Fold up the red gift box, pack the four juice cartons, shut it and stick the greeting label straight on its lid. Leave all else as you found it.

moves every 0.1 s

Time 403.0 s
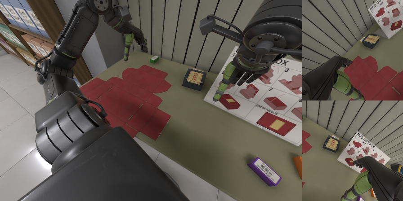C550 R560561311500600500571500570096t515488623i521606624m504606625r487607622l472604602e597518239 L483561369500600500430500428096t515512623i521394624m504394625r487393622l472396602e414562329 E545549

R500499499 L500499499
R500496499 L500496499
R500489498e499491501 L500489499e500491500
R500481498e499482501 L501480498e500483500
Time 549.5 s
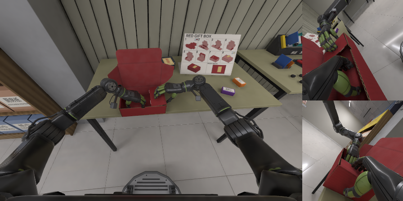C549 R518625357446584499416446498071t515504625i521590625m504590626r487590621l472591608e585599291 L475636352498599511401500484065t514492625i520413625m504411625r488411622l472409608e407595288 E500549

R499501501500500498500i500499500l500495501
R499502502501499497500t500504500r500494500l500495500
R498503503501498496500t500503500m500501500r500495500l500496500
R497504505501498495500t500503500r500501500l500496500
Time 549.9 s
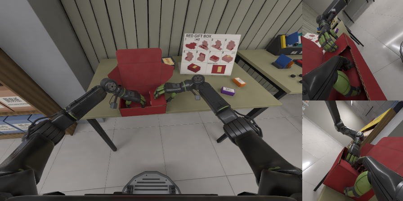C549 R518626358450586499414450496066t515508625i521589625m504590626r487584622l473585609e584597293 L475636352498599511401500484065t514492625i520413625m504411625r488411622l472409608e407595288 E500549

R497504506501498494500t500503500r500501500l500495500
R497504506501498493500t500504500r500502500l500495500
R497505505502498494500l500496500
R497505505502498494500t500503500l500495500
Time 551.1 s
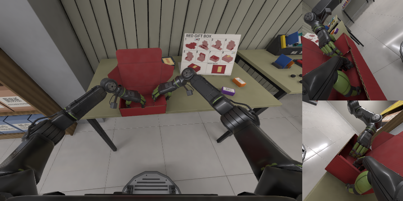C549 R518632362486599507401487489056t515519625i521590625m504591626r488586622l473576609e581589299 L475636352498599511401500484065t514492625i520412625m504411625r488411622l472409608e407595288 E500549

R501505499503501488500t500503500
R501504499502501489500t500503500
R502503499502501492500t500503500
R502502499502501495500t500504500
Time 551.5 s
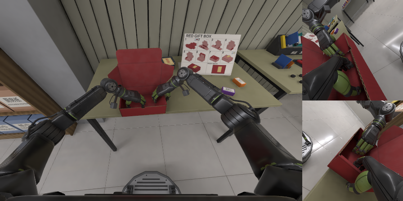C549 R520634362501599511400502490053t515522625i521590625m504591626r488586622l473576609e581587300 L475636352498599511401500484065t514492625i520412625m504411625r488411622l472409608e407595288 E500549

hold
R502501499501500499500t500504500
Rt500503500
Rt500504500
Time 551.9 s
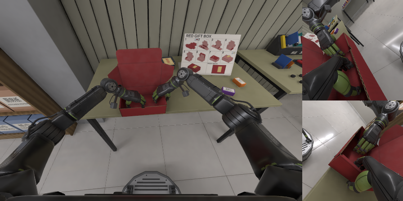C549 R520634362503599513401505491049t515526625i521590625m504591626r488586622l473576609e582587300 L475636352498599511401500484065t514492625i520412625m504411625r488411622l472409608e407595288 E500549

Rt500504500
Rt500504500
Rt500504500
hold
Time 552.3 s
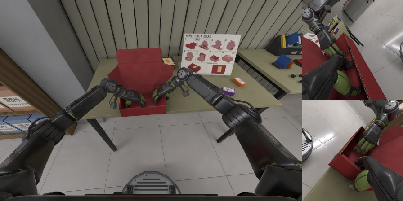C549 R520634362503599513401504491044t515531625i521590625m504591626r488586622l473576609e582587300 L475636352498599511401500484065t514492625i520412625m504411625r488411622l472409608e407595288 E500549

Rt500503500
Rt500503500
Rt500503500
Rt500504500
Rt500503498i500496500m500499499l500510500
Rt502518492i500488500m500494499r500497500
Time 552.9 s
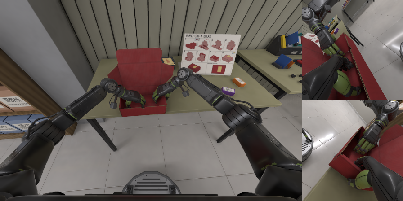C549 R521634362503599513401505491040t515535625i521589625m504590625r488586622l472578609e582587300 L475636352498599511401500484065t514492625i520412625m504411625r488411622l472409608e407595288 E500549

Rt504531484i500480499m500490499r500495500
Rt505535481i500478498m500490499r500494500
R496497499i499481497m500492499r500494500l500497500
Rt504530483i499480497m500493499r500494499
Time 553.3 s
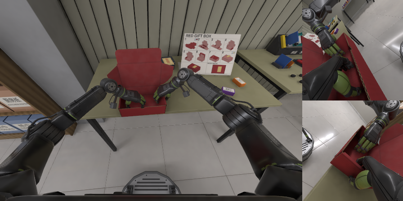C549 R521635362504599512401505491024t516543621i521582625m504582624r488581622l472585609e582587299 L474636352498599511401500484066t514494625i520414625m504411625r488411622l472409608e406595287 E500549

R496496499t504530483r500496500
R497496500t504530483i500482497m500494499l500498500
Rt505529484i500482497m500495500r500497500l500498500
R496495499t505528484m500495499r500496500l500498500
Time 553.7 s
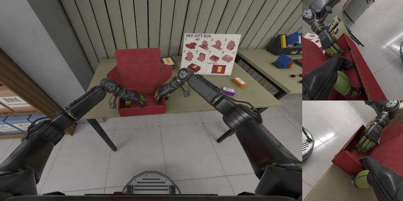C549 R522635362504599512401505491011t516549620i521575625m504576624r488577621l472582609e582587299 L474636352498599511401500484067t514496624i520416625m504411625r488411622l472409608e406595287 E500549

Rt504527484i499483496m500495499r500495499l500498500
R495495499t504526484m500495499r500495499l500498500
R496494499502499505500t504526485i499485496l500498500
R497494499504498511500l500498500
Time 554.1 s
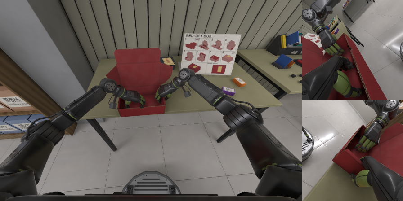C549 R523635362502599513400503491004t515553620i520572625m504573624r487573621l472579609e584588298 L474636352499599511401500484068t514497624i520417625m504411625r488411622l472409608e406595287 E500549

R498494499505497514500t505526484i500484496m500496499r500496500l500498500
R498494499505497514500t505528484i500483496m500494499l500497500
R496494500503499510500
R497494500t504530482l501497500
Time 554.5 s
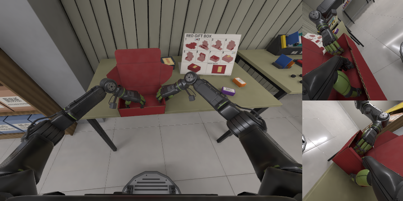C549 R523635362488598518401490488004t516551622i521570625m504571624r487571621l472577609e587592295 L474636352499599511401500484067t514496624i520416625m504411625r488411622l472409608e406595287 E500549

R498495500501499504500t504531481r500499500l500497500
hold
hold
Rt504530482i499486496m500497499r500499500l500498500
